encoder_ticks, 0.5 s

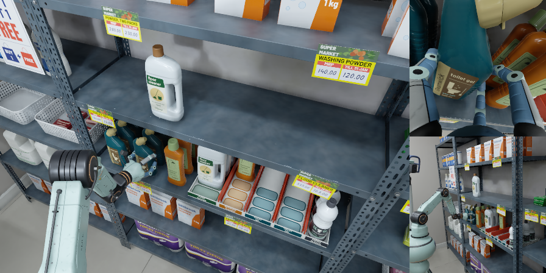R joints -27 49 106 37 -61 76, 657 200 108, 97 -9 -24, -9 -100 -1, 74, tips 0 -81 146, 19 19 149, -19 20 149. Torso joints 313. Base. Camera -39 -377 1071, 66 30 -69, 41 -91 0
1740,2603,3258,2471,1359,2916,74,0,-81,146,19,19,149,-19,20,149,313,0,0,2048

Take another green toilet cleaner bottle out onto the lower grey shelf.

1740,2605,3257,2470,1358,2916,105,0,-96,140,41,27,147,-38,26,148,313,0,0,2048
